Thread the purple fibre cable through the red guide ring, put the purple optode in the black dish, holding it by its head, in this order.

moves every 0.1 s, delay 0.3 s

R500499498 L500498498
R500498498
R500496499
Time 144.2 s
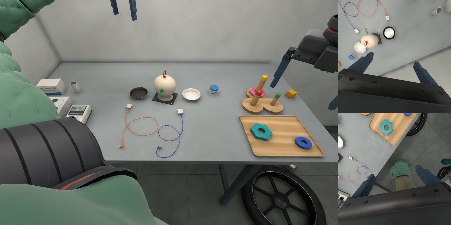C547 R578569321500600500575500434110e672532239 L455560440500600500424500566110e363550366

R500494499e499498504 L500499498e502493502
R500492498e499495504 Le501491501
R500489498e499492504 Le501489501
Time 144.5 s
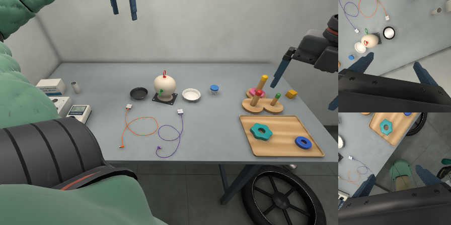C547 R578569320500600500575500434110e672532239 L455560440500600500424500566110e363550366

R500487498e499491504 Le501488501
R500485498e499489504 Le501487501
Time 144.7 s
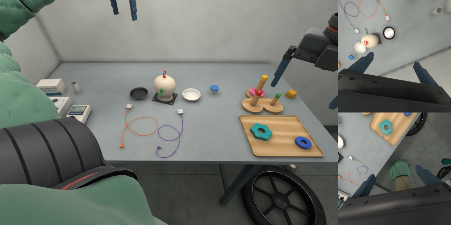C547 R578568321500600500575500434110e672532239 L455561440500600500424500566110e362550366

R500483498e499487504 Le500486501
R500481499e499485504 Le500484500
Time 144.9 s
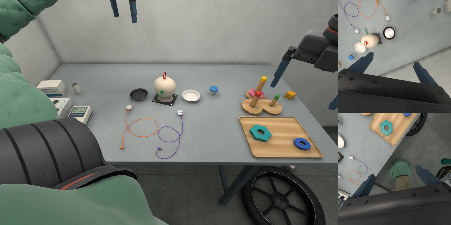C547 R578569320500600500575500434110e672532239 L455563439500600500425500566110e362551365

R500480499e499484505 Le500484500
R500480498e499483504 Le500484500
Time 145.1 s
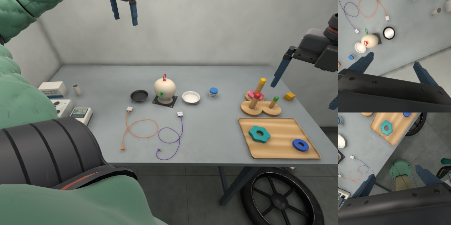C547 R578568320500600500575500434110e672532239 L455566439500600500425500566110e362552365

R500478498e499482504 Le500482500
R500476498e499481504 Le500481500
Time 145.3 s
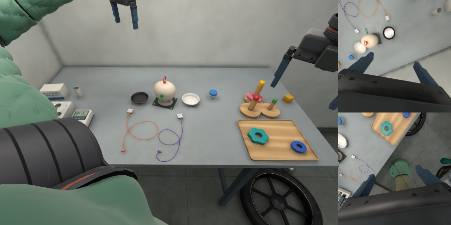C547 R578568321500600500575500434110e672532238 L455570439500600500424500566110e361554365

R500475498e499481505 Le500480500
R500476498e499481505 Le500480500
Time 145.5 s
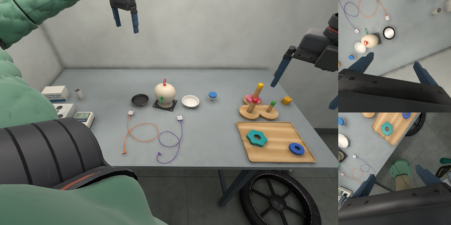C547 R578568320500600500575500434110e672532238 L455574439500600500424500566110e360556364

R500477498e499480504 Le500479500
R500476498e499480504 Le500478500
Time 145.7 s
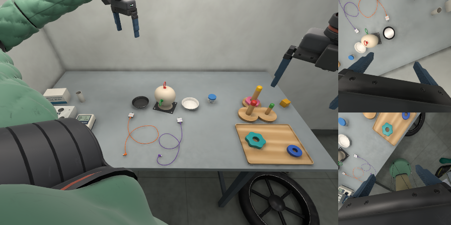C547 R578568320500600500575500434110e672532238 L455578439500600500425500566110e360557363

R500477498e499481504 Le501477501
R500477499e499481505 Le501477501
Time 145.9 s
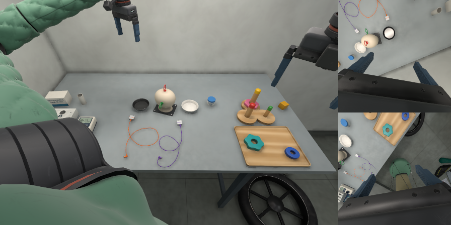C547 R578568320500600500575500434110e672532238 L455583439500600500424500566110e359559363

R500479498e499481505 Le501477501
R500481498e499482504 Le501476501
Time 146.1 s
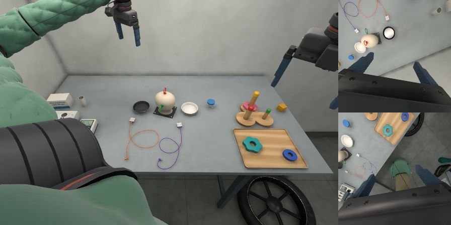C547 R578568320500600500575500434110e672531238 L455589439500600500424500566110e358560362

R500481498e499484504 Le501476502
R500483498e499487505 L500498498e502479503
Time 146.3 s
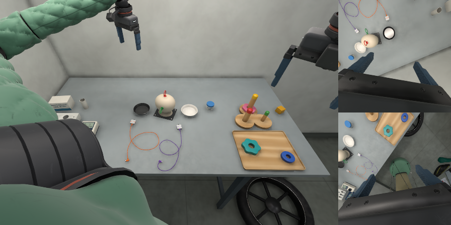C547 R578568320500600500575500434110e672532238 L455593439500600500425500566110e358562362

R500485498e499489505 Le503483503
R500487499e499490505 Le503483503
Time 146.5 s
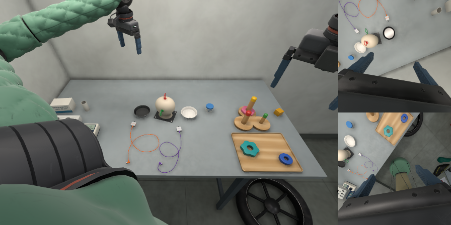C547 R578568320500600500575500434110e672532238 L455597439500600500424500566110e358563361

R500490498e499494504
R500492498e498496505 L500497498
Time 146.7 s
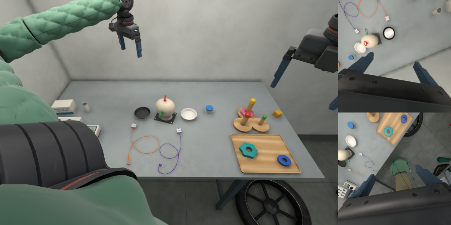C547 R578569320500600500575500434110e672532238 L455601439500600500424500566110e357564361

R500494498
hold
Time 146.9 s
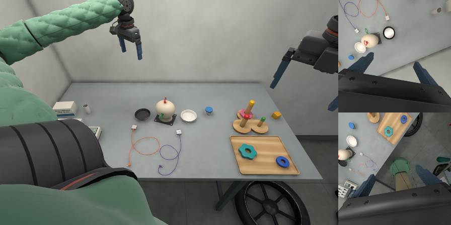C547 R578569320500600500575500434110e672533238 L455604439500600500424500566110e357565360

hold
hold
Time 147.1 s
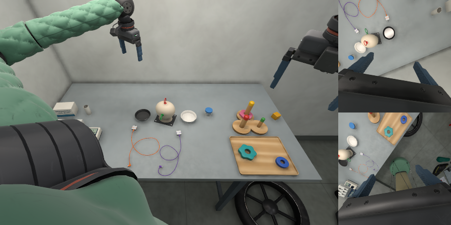C547 R578569320500600500575500434110e672532238 L455605439500600500424500566110e357565360

L503504489500504500460
L507513480500508500460e498496499
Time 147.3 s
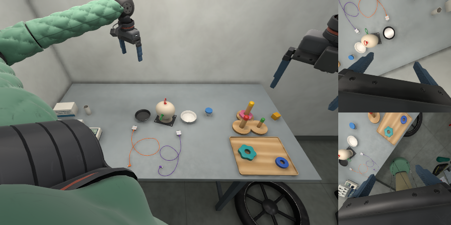C547 R578569320500600500575500434110e672532238 L455605439500600500424500566110e357565360

L510522469500513500460e496499496
L513528462500517500500
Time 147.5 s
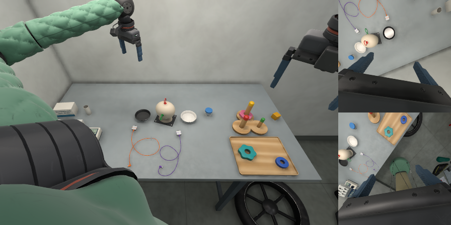C547 R578569320500600500575500434110e672532238 L456605439500600500425500566110e357565360

L514531458500518500460
L515532458500518500460
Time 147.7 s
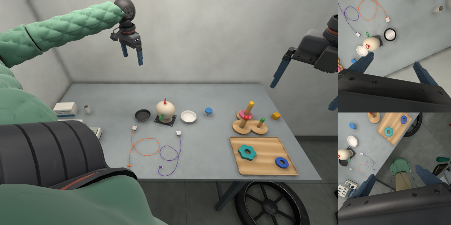C547 R578569320500600500575500434110e672532238 L457610434500600500430500571100e356567359

L515533458500519500468
L515532458500519500500e499503499
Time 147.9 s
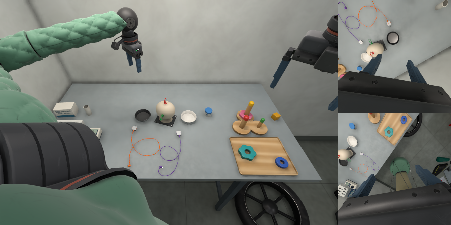C547 R578569320500600500575500434110e672532238 L460616426500600500440500580060e355569357

L514531457500519499500
L515531457500519499500
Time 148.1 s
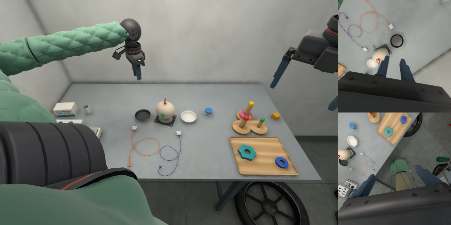C547 R578569320500600500575500434110e672532239 L463624417499600500452499587020e353571355

R500498498 L514532457499518500500
L515533457499519500500
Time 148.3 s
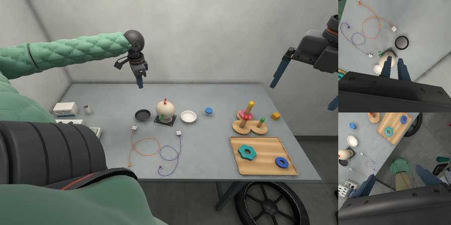C547 R578569320500600500575500434110e672532239 L466631409499600501464499593018e352572354

L514531459500518500500
L515532458500519500500
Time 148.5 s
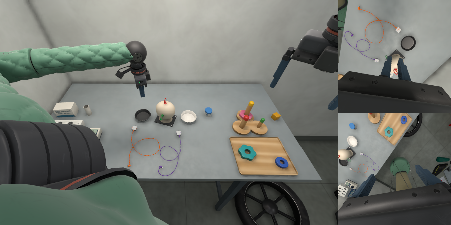C547 R578569321500600500575500434110e672532239 L470640398500600500481500598018e352572354

L515532457500519500500
L515532458500519499500
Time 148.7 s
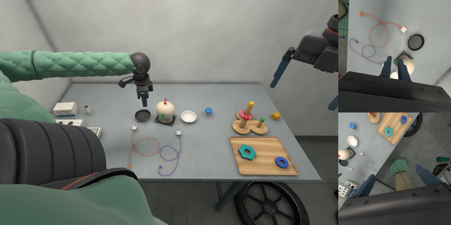C547 R578569321500600500575500434110e672532239 L472645391500600500491500600018e353571355

L514531459500518499500
L514532458500518500500
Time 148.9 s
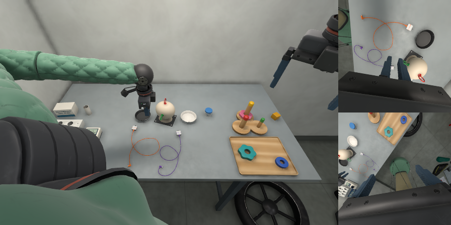C547 R578569321500600500575500434110e672532239 L476653383499600500505500600018e355568358

L513531458499518500500
L513529459499518500500
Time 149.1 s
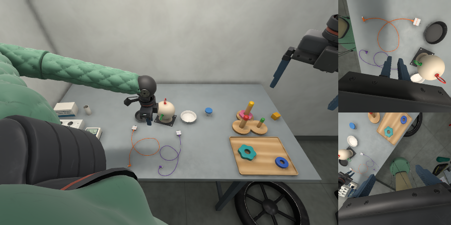C547 R578569321500600500575500434110e672532239 L479660374500600501519499598018e359564362

L511528460500517500500
L509527459500517500500
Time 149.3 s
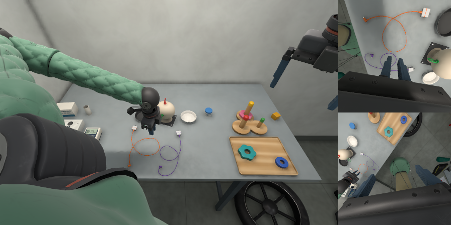C547 R578569321500600500575500434110e672532239 L481667365500600501532499595018e366559370

L506525461500516499500e542508527
L505524461500516499500e540514522
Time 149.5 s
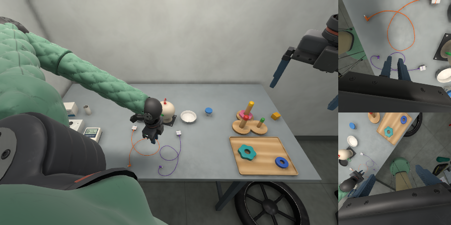C547 R577569321500600500575500434110e671532239 L484674357499600500544500590018e374557377

L503522462500515500500e534522518
L502520465500514500500e523529511
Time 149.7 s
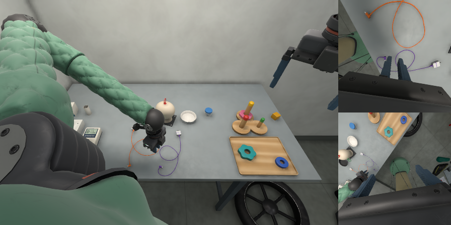C547 R577569321500600500575500434110e671532239 L485680348499600501555500583018e384556384

L501516471499511500500e514528505
L501511478499508500500e509523502
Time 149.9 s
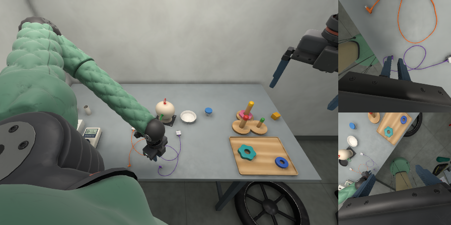C547 R577569320500600500575500434110e671532239 L486685340500600501564500577018e392560388

L500505487500505499500
L500501494
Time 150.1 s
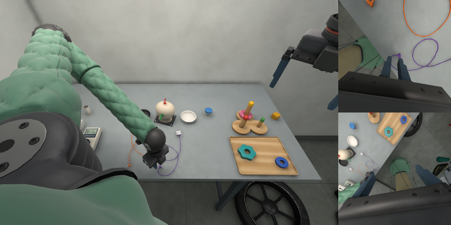C547 R577569321500600500575500434110e671532239 L486690334500600500572500570018e397566391

hold
hold
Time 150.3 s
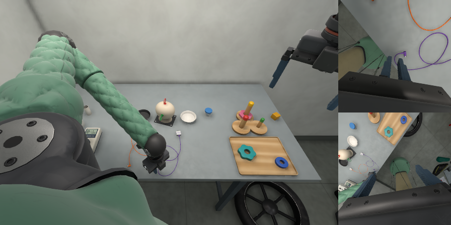C547 R577569321500600500575500434110e671532239 L487692330500600500575500566018e399571391

L500499499
hold
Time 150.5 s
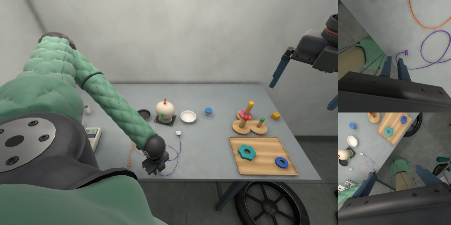C547 R577569321500600500575500434110e671532239 L487692329500600500576500565018e399572391

hold
L500498498
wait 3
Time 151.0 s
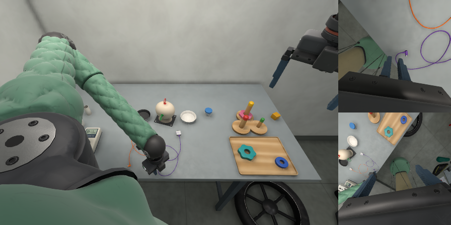C547 R577569321500600500575500434110e671532239 L487692329501600500575500566018e399572391

L502504499500499501500
L503509499e507510502
L504514499500498500500e503518498
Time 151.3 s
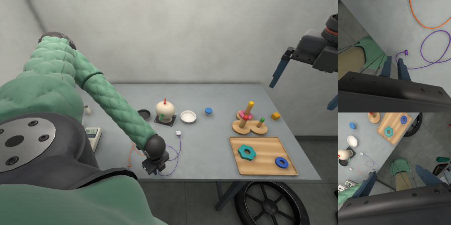C547 R577569321500600500575500434110e671532239 L487692329501600500575500566018e399572391

L503516499e501519497
L502513499e501516497
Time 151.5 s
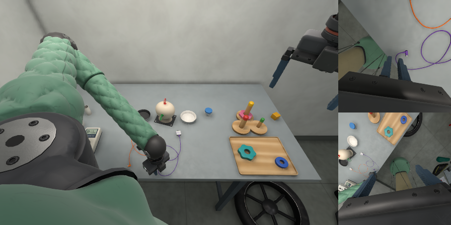C547 R577569321500600500575500434110e671532239 L487694329500600500575500566018e400573391

L501507499e500511497
Le501504499
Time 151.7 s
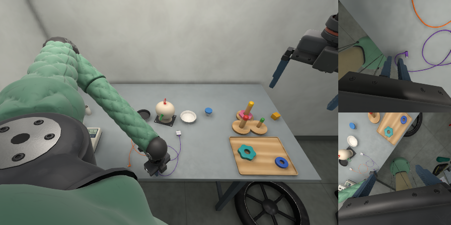C547 R577569321500600500575500434110e671532239 L488697329500600500574500567018e400576391

hold
L500500499
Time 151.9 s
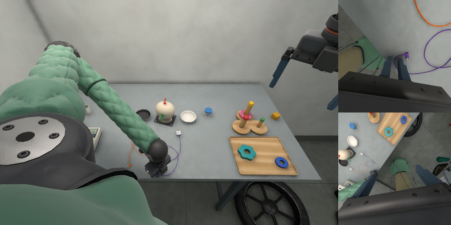C547 R577569321500600500575500434110e671532239 L488700330500600500574500567018e400580390

L500500499500500500497
hold
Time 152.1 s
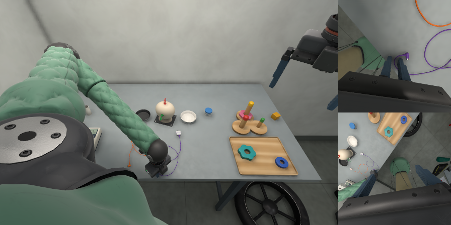C547 R577569321500600500575500434110e671532239 L489700330500600500574500567018e399581390

L500499498500500500497
L500499498500500500497
hold
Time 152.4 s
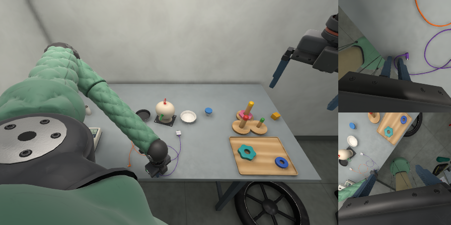C547 R577569321500600500575500434110e671532239 L488700330500600500574500567018e399581390

L500499499500500500497
hold
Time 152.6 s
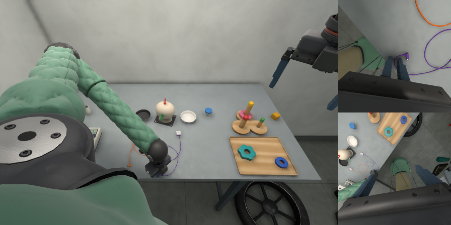C547 R577569321500600500575500434110e671532239 L488700330500600500574500567015e399581390

L500499499501500500497
hold
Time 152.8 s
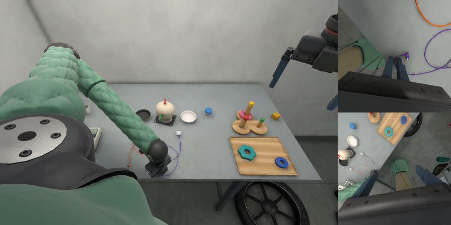C547 R577569321500600500575500434110e671532239 L488700330500600500574500567012e399581390

L500499498500500500500
hold
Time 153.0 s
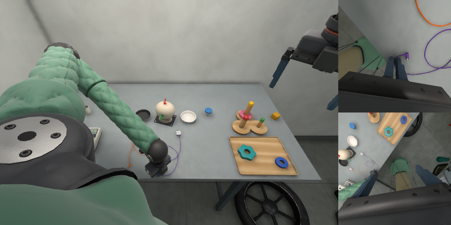C547 R577569321500600500575500434110e671532239 L488700330500600500574500567008e399581390

L500499499500500500497
hold
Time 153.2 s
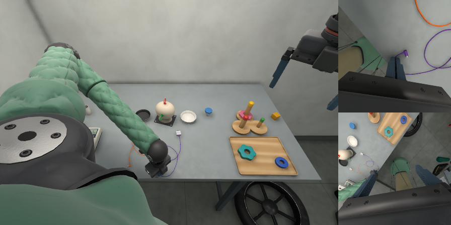C547 R577569321500600500575500434110e671532239 L488700330500600501574500567002e399581390

hold
hold
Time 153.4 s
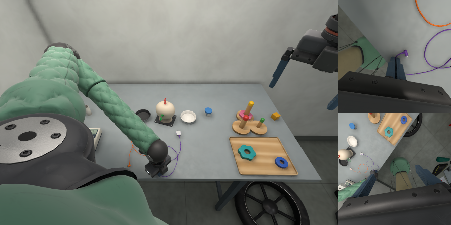C547 R577569321500600500575500434110e671532239 L488700330500600500574500567002e399581390

L501493503501499501500e497501498
L503486509502498502500e493501496
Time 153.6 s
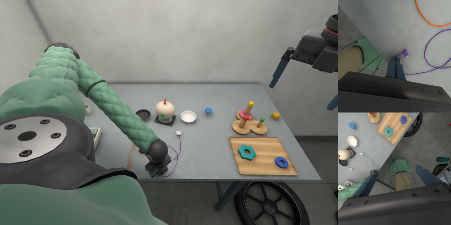C547 R577569321500600500575500434110e671532239 L489700330500600500574500567001e399581390

L505478517503497503500
L508472523504497504500
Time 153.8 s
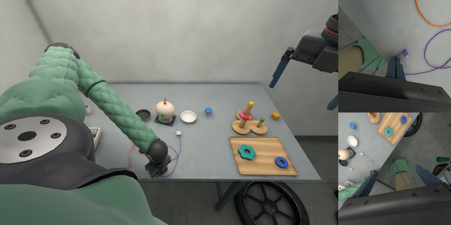C547 R577569321500600500575500434110e671532239 L488700330500600500574500567001e399581390

L510469527505496505500
R501499498 L511470529506495506500
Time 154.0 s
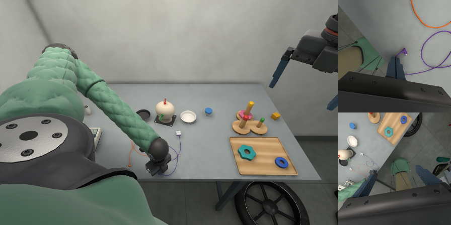C547 R577569321500600500575500434110e671532239 L489698332499600501573500568001e397581389

L512470534507495507500
L513473536507494508500
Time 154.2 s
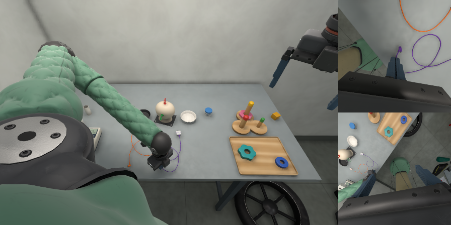C547 R577569321500600500575500434110e671532239 L491692337496600504571500570001e396578389

L516474540507493509500e526487513
L517476542507493510500e530486515
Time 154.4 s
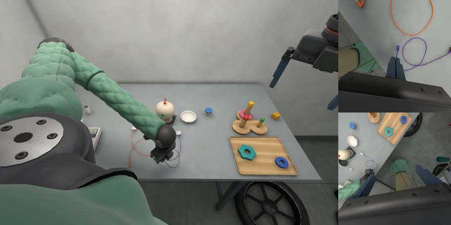C547 R577569321500600500575500434110e671532239 L493685343492599508569500573001e397576390

L518477544508493510500
L518478545508493510500
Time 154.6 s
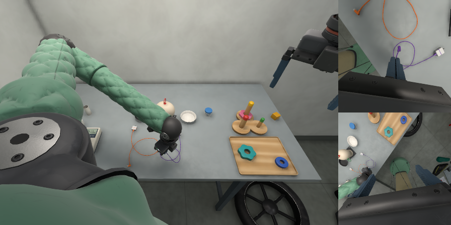C547 R577569321500600500575500434110e671532239 L496680351486598512566500575001e399573391

L517479543507493510500
L517480543507493511500e535489513
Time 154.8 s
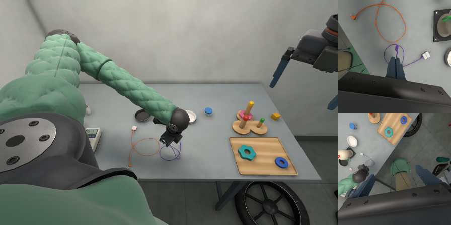C547 R577569321500600500575500434110e671532239 L499675360478596516562501579001e405570394

L518480544507493511500e539486513
L518481543507493511500e541484512
